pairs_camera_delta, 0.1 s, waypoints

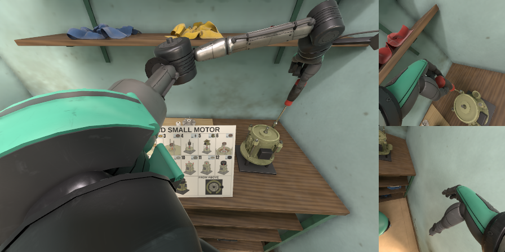R 421 246 -136, 1 77 64, 76 -42 50, 96, tips 15 -12 123, 21 106 124, 4 106 125, -13 107 122, -28 104 102. L 382 -136 470, 10 70 71, -63 59 -50, 14, tips 15 -26 124, 15 -66 125, 7 -45 63, -10 -43 56, -22 -42 51. Base. Head 57 39. Camera 589, 0 -77 -63

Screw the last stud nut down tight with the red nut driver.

R: position x=+0 y=+1 z=+1 | L: position x=+0 y=+0 z=+0 rotation rx=-0.2 ry=-20.2 rz=-23.5 grip=-14 thumb thumb_x=+5 thumb_y=-38 thumb_z=-16 index index_x=+7 index_y=+37 index_z=-18 middle middle_x=+0 middle_y=+0 middle_z=+0 ring ring_x=+0 ring_y=+0 ring_z=+1 little little_x=+0 little_y=+0 little_z=+0 | base forward=+0 left=+0 turn_left=+0.0 | head pan=-0.8 tilt=+0.0
